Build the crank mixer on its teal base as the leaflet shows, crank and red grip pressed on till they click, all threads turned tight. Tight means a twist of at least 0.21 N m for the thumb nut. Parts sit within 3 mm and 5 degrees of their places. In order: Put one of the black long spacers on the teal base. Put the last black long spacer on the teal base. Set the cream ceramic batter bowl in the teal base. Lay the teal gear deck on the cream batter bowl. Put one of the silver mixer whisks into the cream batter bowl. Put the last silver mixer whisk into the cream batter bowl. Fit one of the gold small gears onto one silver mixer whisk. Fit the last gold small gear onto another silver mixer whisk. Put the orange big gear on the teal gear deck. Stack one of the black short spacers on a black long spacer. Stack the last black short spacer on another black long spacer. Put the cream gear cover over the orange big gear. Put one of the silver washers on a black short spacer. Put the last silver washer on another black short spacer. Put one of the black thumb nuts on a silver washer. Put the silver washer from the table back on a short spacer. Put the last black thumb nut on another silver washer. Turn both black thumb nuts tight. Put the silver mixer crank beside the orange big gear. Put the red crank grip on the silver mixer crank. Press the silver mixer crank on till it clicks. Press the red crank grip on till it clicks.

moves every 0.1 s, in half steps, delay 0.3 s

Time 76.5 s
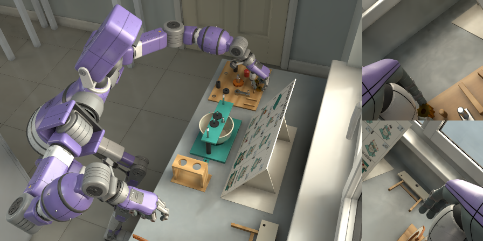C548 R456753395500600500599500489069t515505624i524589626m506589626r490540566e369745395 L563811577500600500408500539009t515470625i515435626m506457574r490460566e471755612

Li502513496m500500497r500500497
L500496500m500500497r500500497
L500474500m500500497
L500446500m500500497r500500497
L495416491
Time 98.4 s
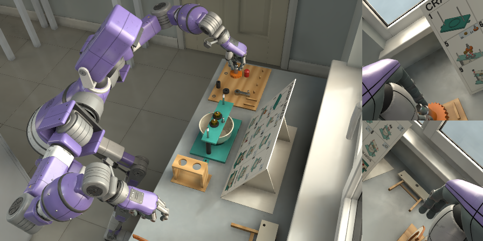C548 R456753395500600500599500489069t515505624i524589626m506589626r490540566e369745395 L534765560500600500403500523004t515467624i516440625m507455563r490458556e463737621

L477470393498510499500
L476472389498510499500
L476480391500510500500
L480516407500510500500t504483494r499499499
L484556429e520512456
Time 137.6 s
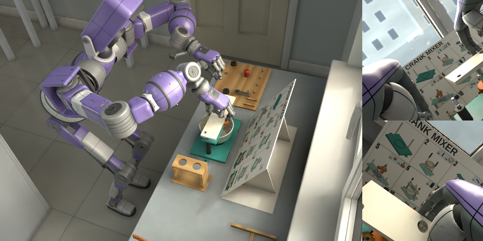C548 R514768501500600500592500461052t516512625i524579626m506579625r490543555e433723461 L515766548544583467432555549000t515463624i516443626m506456574r490459566e480747653

L485536453484502476500
L491542470489500485500
R500498500 L495542485494500493500
L498538495497502497500
L500536500
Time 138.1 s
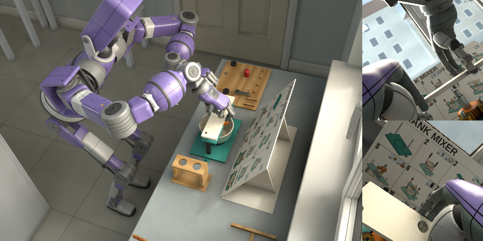C548 R514768501500600500592500461052t514511624i524579626m506579625r490543555e433723461 L511773532561564453449577539000t515463624i516443626m506456574r490459566e486762640

L500536500
Rt502523497 L500536500e494514498
L499536497e498510495
L496528494
L493520491
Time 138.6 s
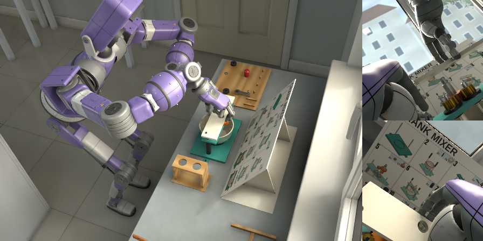C548 R514768501500600500592500461052t514511624i524579626m506579625r490543555e433723461 L510783531562561451451579538000t515463624i516443626m506456574r490459566e484770639

L494510493
hold
hold
hold
R504500517
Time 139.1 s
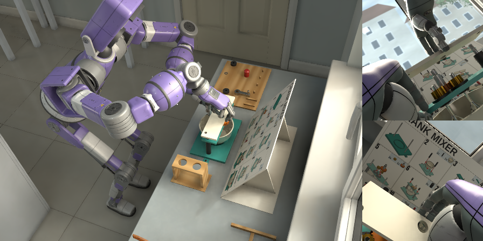C548 R514768501500600500592500461052t515511624i524579626m506579625r490543555e433723461 L509788530562561452452579538000t515463624i516443626m506456574r490459566e483773637

R507502535
R509504547
R509506547498500499500
R505510530
R503512514
R501512503
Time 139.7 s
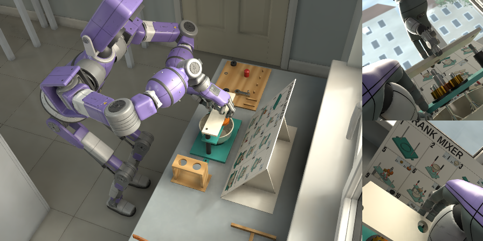C548 R515769507500600500592500461052t515511624i524579626m506579625r490543555e436723465 L509788530562561452451579538000t515463624i516443626m506456574r490459566e483773637

R500510500
R500506500
R500504500
hold
R497502501
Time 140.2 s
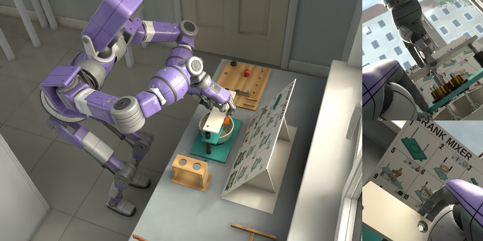C548 R516772511500600499592500462052t515511624i524579626m506579625r490543555e439724467 L509788530562561452451579538000t515463624i516443626m506456574r490459566e483773637

Rt502524497i498489499
R500500500 Li500500499
hold
hold
hold
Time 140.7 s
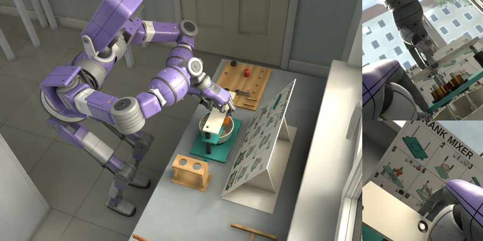C548 R515773512500600499592500462052t515511625i524579626m506579625r490543555e439724467 L509788530562561452451579538000t515463624i516443626m506456574r490459566e483773637

Li500500501
R500500500
R500504500
R500508500e500500500
R500510500e501496503
R500510500
R500510500
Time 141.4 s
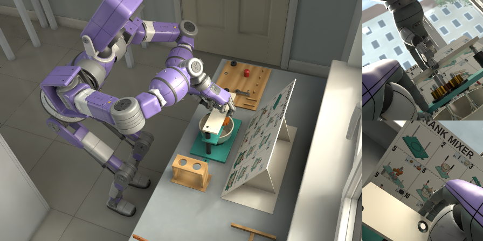C548 R515774512500600499592500462052t515511625i523579626m506579625r490543555e439725467 L509788530562561452451579538000t515463624i516443626m506456574r490459566e483773637

R501508498
R503506499
R500502500
R497502501
hold
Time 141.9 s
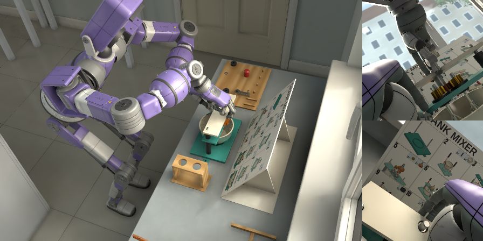C548 R516776511500600499592500462052t515511625i523579626m506579625r490543555e439725467 L509788530562561452451579538000t515463624i516443626m506456574r490459566e483773637

R500502500
R502504501
R502508501
Li500499499
R500502500
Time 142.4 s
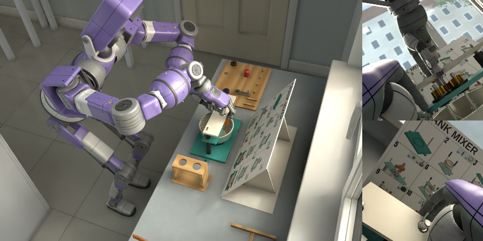C548 R516777511500600499592500462052t515511625i523579626m506579625r490543555e439725467 L509788530562561452451579538000t515463624i516443626m506456574r490459566e483773637

Li499499500
Li500500501
Rt501520497i500491499m500490498
Rt500508499i500496499m500496499
Rt500499500i500501500m500501500
Rt500499500
Rt500499500i500502500m500502500
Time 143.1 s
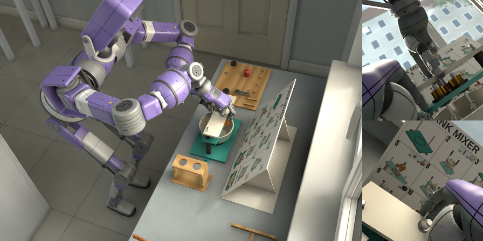C548 R516778512500600499592500462054t515510625i524579626m506579625r490543555e440726467 L509788530562561452451579538000t515463624i516443626m506456574r490459566e483773637

Rt500498500i500502500m500502500
Rt500496500i500504500m500504500
hold
Ri500504500m500503500r500499502 Li500501499
R500480500t500498500i500505500m500504500r500498506 L487490505
R498456499t500499500m500504500r500497507 L471474514
R481442484r500498506 L468468515i500499500
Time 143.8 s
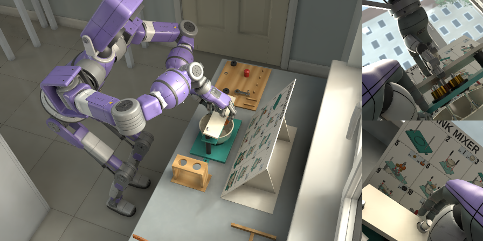C548 R516778512500600499592500461063t515506625i524584626m506584625r490543555e440726467 L509788530562561452451579538000t515463624i516443626m506456574r490459566e483773637

R459444462t500501500r500499505 L477472508
R440460441501498503500e438480446 L490486503i500499501
R428474427e421490435 L497494501
R421486424500498500500e411500433
R421488424500498500500i500499500r500500501e407508438
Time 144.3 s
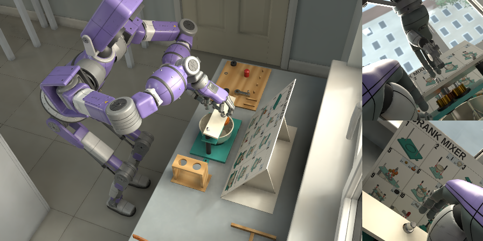C548 R513769509500600499592499462069t515505625i524589626m506588625r490540563e435722464 L504783532562561451451579538000t515463624i516444625m506456574r490459566e483772638

R421488424e404510445
R421488424499498502500e400512453
R419488424499496502500
R421488424
R423486425
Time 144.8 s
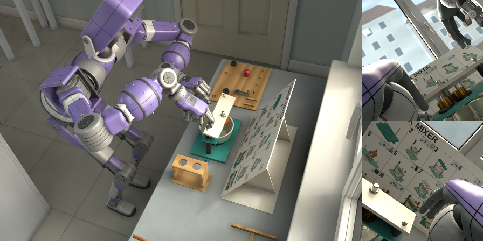C548 R492763489500600499593499463068t515505625i524588626m506588625r490540566e412722447 L503782532562561451452579538000t515463624i516443626m506456574r490459566e483772638

R421486424502498501500
R419488424
R419488424499498502500
R421488424499498502500
R424488426 L500500500
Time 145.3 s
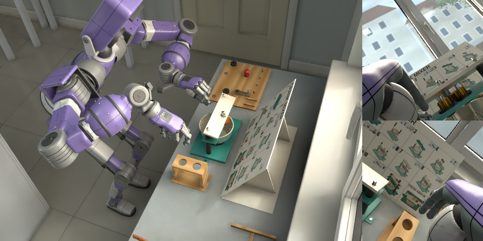C548 R471760469500600500594500465068t515505625i524588626m506588625r490540566e385729439 L503782532562561451451579538000t515463624i516443626m506456574r490459566e483772638

R420486422500498500500
R421486424
R421488424499498502500
R426488428499496502500
R434490439
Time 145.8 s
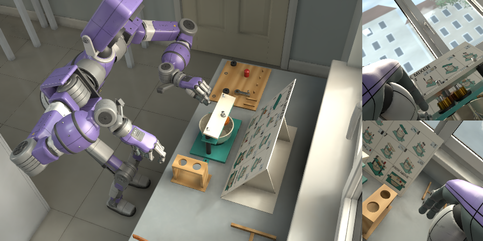C548 R450756449500600500595500467068t515505625i524588626m506588625r490540566e360738441 L503782532562561451451579538000t515463624i516443626m506456574r490459566e483772638

R453494457
R476496475
hold
hold
hold
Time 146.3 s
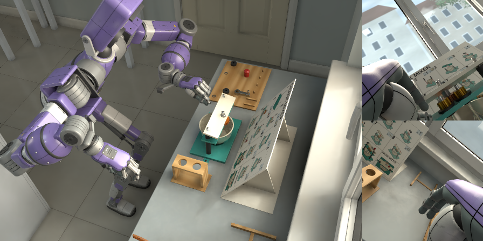C548 R432754432500600500595500469068t515505625i524588626m506588625r490540566e346744446 L503782532562561451452579538000t515463624i516443626m506456574r490459566e483772638

hold
Lt500504501i499495501
R500500500 Lt499516503i498481503
Lt500531502i499471502
Lt501537499i499461497
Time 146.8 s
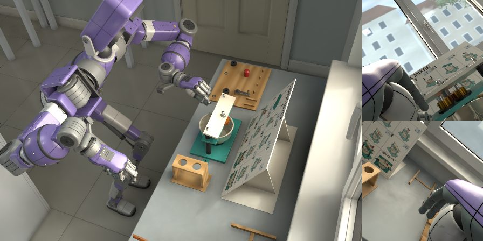C548 R431753431500600500595500469068t515505625i524588626m506588625r490540566e346744446 L503782532562561452451579538000t515463624i516443626m506456574r490459566e483772638

Lt501534496i500471496
Li500481496
hold
hold
hold
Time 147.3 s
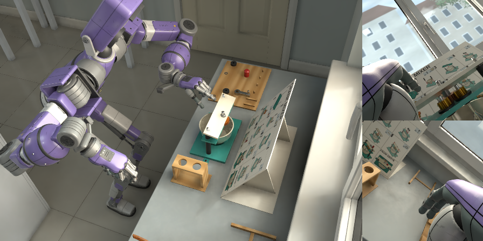C548 R431753431500600500595500469068t515505625i524588626m506588625r490540566e346744446 L503782532562561452451579538063t515506625i514399625m506456574r490459566e483772638

hold
L505504513506502507500t499494501i500502500
L510510528514504514500t499488501i500507501
L516516545520506519500t500486500i500512501
L518522555525508523500t500487495i500509500e481436568
L521522558528510527500t500488489
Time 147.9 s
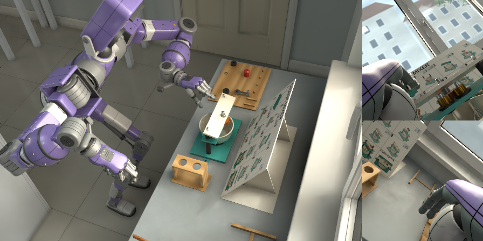C548 R431753430500600500595500469068t515505625i524588626m506588625r490540566e346744446 L504783534560565453449576540066t515508624i515398625m506456574r490459566e483771639

L521522558528510527500t501488484i500507491
L521524558527510528500t501490487i500509485
L520524558527510528500t501489492i501510483
L521524560527510528500t501490497i502509489
L521526560527510528500t501495499i502510496
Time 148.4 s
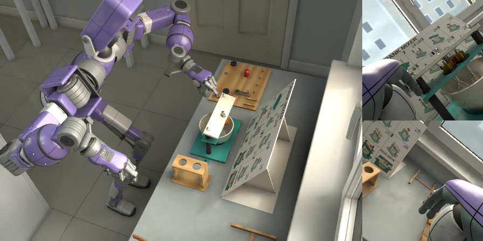C548 R431753431500600500595500469068t515505625i524588626m506588625r490540566e346744446 L508789549540585466439552560036t516487611i515415622m506456574r490459566e477756655

L521526558527510528500t500498500i501509499
L520528556528510527500i501505500
L518542555526510526500i500503500
L516556550524510525500
L511562532517508518500t500501500
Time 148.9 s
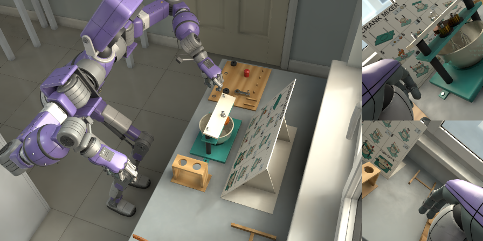C548 R431753431500600500595500469068t515505625i524588626m506588625r490540566e346744446 L513796565515598486436520574018t517477606i517430608m506456574r490459566e471748662

L505556513t500498499i500503499m500500499r500500499
L501534503t500498500i500501500m500500501r500501500e503504497
L500512500i500502499m500501500e503494497
Lt501498500i500499500m500500501e503494497
L498500499t501499500
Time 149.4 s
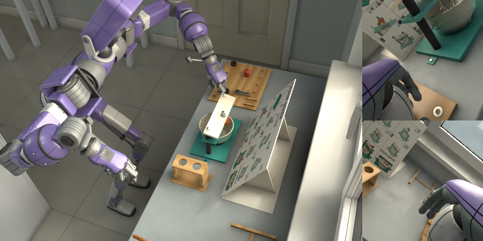C548 R432753431500600500595500469068t515505625i524588626m506588625r490540566e346744446 L515810574500600500440500580016t517476606i517433607m506456574r490459566e472748662

hold
L498500499
L493510495
L487522488
L487526490
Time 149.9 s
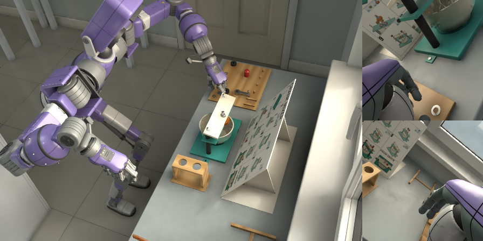C548 R431753431500600500595500469068t515505625i524588626m506588625r490540566e346745446 L515810574500600500439500580014t517474606i517433607m506457575r490460566e472748662

L492526494
L496516498
hold
hold
Li500500501
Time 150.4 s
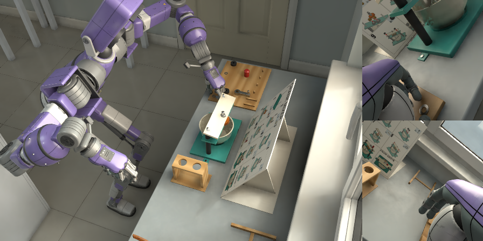C548 R431753431500600499595500469068t515505625i524588626m506588625r490540566e346744446 L512816572500600500439500580014t517474606i517433607m506456575r490460566e473749660

hold
L500502500t500495500i500504501
Li500505500
hold
Lt500498500i500505500
hold
Lt500498500i500504500
Lt500497500i500504500
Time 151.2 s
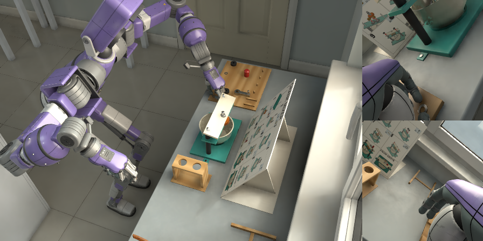C548 R431753430500600500595500469068t515505625i524588626m506588625r490540566e346745446 L513816572500600500439500580008t517470606i518437607m506457575r490460566e473750660

Li500504500
Lt500497500i500504501
L500504500t500500499i500501499m500500499r500499499
Lt501497498i501503498m500500497r500500497
L500504500
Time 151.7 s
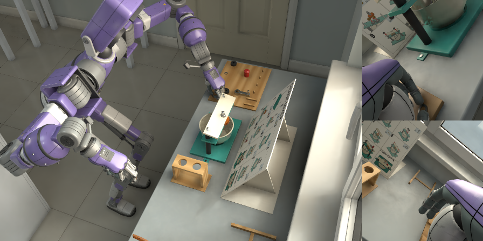C548 R431753431500600500595500469068t515505625i524588626m506588625r490540566e346745446 L512816572500600500439501580003t517467607i518441608m506457575r490460566e473750660

Lt501496498i501504499m500500497r500500497
L500502500m500500497r500500497
Lm500500497r500500497
Lm500500497r500500497
hold
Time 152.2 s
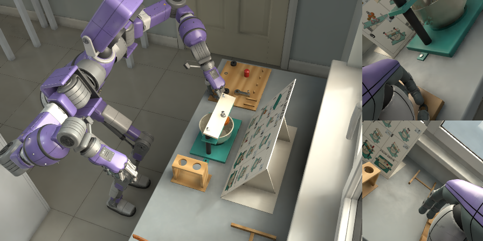C548 R431753431500600499595500469068t515505625i524588626m506588625r490540566e346745446 L513816572500600500439500580003t518467606i519441607m506456571r490460563e473750660

L500486500t499496498m500500497r500499498
L500462500
L502430496
L499404493502498501500m500499498r500499499
L498392478502496501500
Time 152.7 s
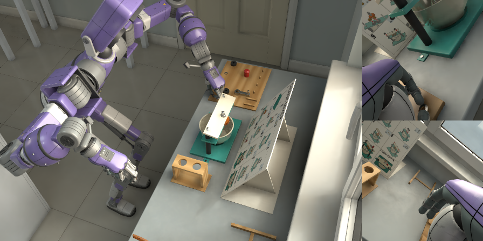C548 R432753431500600500595500469068t515505625i524588626m506588625r490540566e346745446 L513814572500600500439500580003t518467606i519441608m506456567r490459559e473749660

L495398459500492500500
L494410435500488500500e546466452
Re500500500 L492430415500484500500
L491448401502482501500
L490464392500480500500
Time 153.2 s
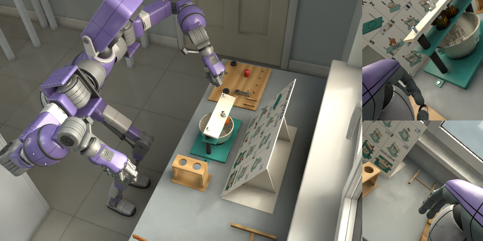C548 R431753431500600499595500469068t515505625i524588626m506588625r490540566e346744446 L512789566500600500436500577003t517467606i519441608m506455564r490458558e475744659

L489476390500478500500
L489478390498478499500
L487478389498480499500
L487478384501480498500
L488480387501478498500
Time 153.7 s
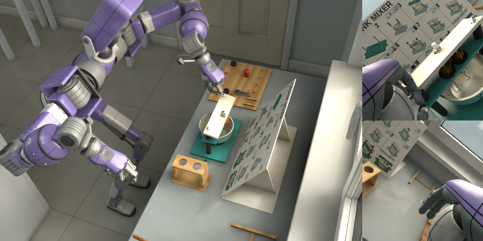C548 R432753430500600499595500469068t515505625i524588626m506588625r490540566e346744446 L510778539500600501423499564003t517467606i519441608m506455564r490458558e490735634

L489478385500478500500t501497499i500505497r500499499e497472371
L490478388498480499500
L488478387499480497500
L490494409499482497500
L493516443498488499500
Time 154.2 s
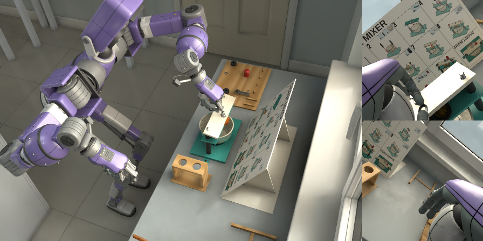C548 R432753430500600499595500469068t515505625i524588626m506588625r490540566e346744446 L507773513499600501413499550003t517467606i519441608m506455564r490458558e495730600

L499528476
hold
hold
L498500499
hold
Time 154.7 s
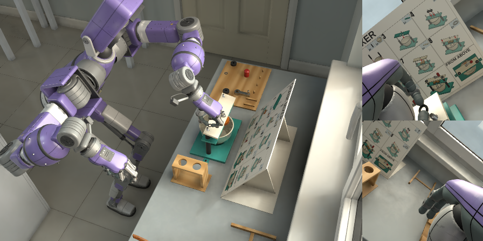C548 R432753431500600499595500469068t515505625i524588626m506588625r490540566e346744446 L505774493500600500408500538004t518467607i518442607m506455564r490457557e491729578

L497500501501500503500
L494500500501500507500
L492500499501500509500
L490502498501500509500
L489502500503500510500
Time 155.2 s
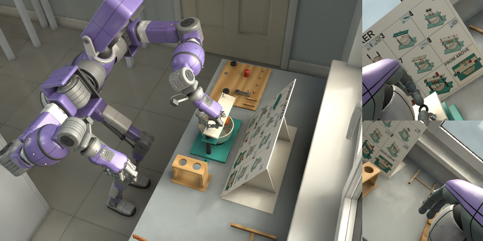C548 R431753431500600500595500469068t515505625i524588626m506588625r490540566e346745446 L505774493499600500408499538004t518467607i518442607m506455564r490457557e491730578

L494504500501500507500
L498508499e498498499
L500512500
L500512500
L500512500
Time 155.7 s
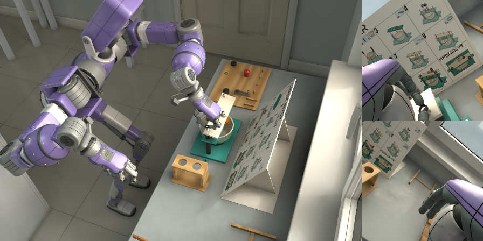C548 R431753430500600500595500469068t515505625i524588626m506588625r490540566e346745446 L502775492491600501408492538004t518467607i518442607m506455564r490457557e490730577

L500514500t500496497i501503499
L499516502
L500512500
L498506499t500498500i500503500
L498504499
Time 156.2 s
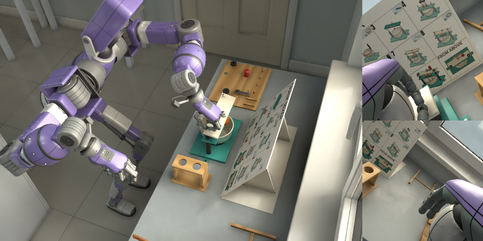C548 R431753431500600500595500469068t515505625i524588626m506588625r490540566e346745446 L503778492491600501408492538001t518465606i519444606m506455564r490457557e491731577

Li500503499
hold
Lt500498499
hold
hold
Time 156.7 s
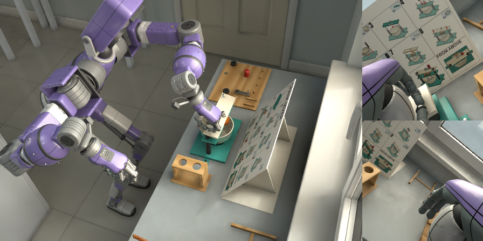C548 R432753430500600500595500469068t515505625i524588626m506588625r490540566e346745446 L502779492492600501408492538000t518464606i519444607m506455564r490457557e491732577

hold
Lt500499500i500501500
Lt500501500i500499500
Lt500502500i500498500
Lt500503500i500498500
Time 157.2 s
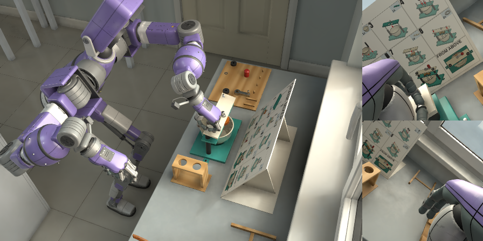C548 R432753431500600500595500469068t515505625i524588626m506588625r490540566e346745446 L502779492491600501408492538000t518464606i519444607m506455564r490457557e491732577

Lt500503500i500497500
Lt500505501i499494500m500500502r500501502
Lm500501505r500501505
Lm500500506r500502506
Lm500500506r500501505
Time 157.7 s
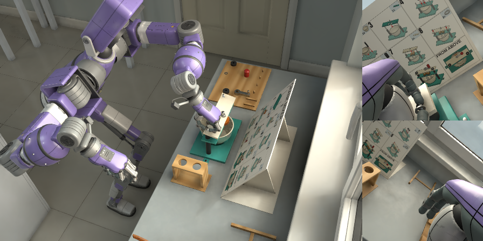C548 R431753431500600500595500469068t515505625i524588626m506588625r490540566e346745446 L502779492491600501408492538004t518467606i519441607m506455564r490457557e491732577

L502494501m500500505r500501504
L502470501m500500502
L503448510t499503500i499497500m500500502r500500502
L509444542r500500501
L516458576i500497500e517474574
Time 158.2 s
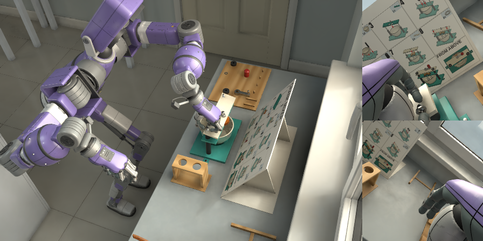C548 R431753431500600500595500469068t515505625i524588626m506588625r490540566e346745446 L502778493491600501408492538010t518471606i518436607m506456573r490459564e491732577

L526478601501500498500t500501500
L525500608
L526512610501500498500
L526512610e505512614
L526510610501500498500e496510611
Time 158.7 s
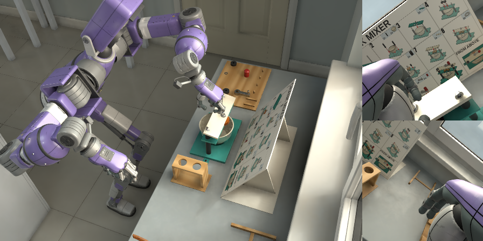C548 R431753431500600500595500469068t515505625i524588626m506588625r490540566e346744446 L506768509493600501408493538014t517473606i517432607m506456574r490460566e493726591

L526510610501500498500e488512609
L526510610501500498500
L526510610
L526512610501500498500
L527510613
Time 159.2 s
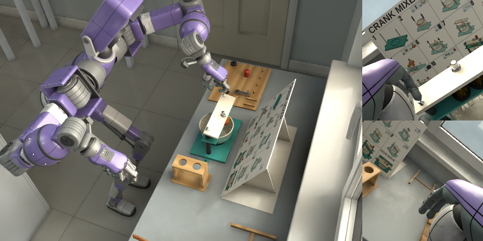C548 R431753431500600500595500469068t515505625i524588626m506588625r490540566e346744446 L512771535495600501408495538014t517473606i518432607m506456574r490460566e494730620

L525510612501500498500e449518598
L525510612501500498500e442516593
L525510612e437518586
L527512608501500498500e435518575
L527512608499500497500e431516569
